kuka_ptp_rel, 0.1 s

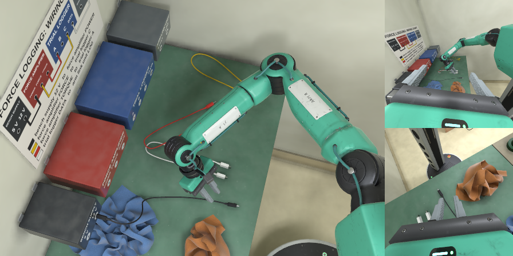R joints 42 69 -54 108 -73 92 -103, 416 -341 945, -41 41 -81, 70 72 1, 25. L joints 60 25 -20 103 -64 84 -49, 526 72 1347, -21 -95 -24, -90 28 -33, 110. Torso joints 706. Camera 523 45 2266, -5 -42 -90, -99 12 0

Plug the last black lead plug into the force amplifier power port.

R: PTP_REL {A1 -0.10, A2 -1.64, A3 -1.41, A4 -0.24, A5 -2.92, A6 2.38, A7 -5.10}
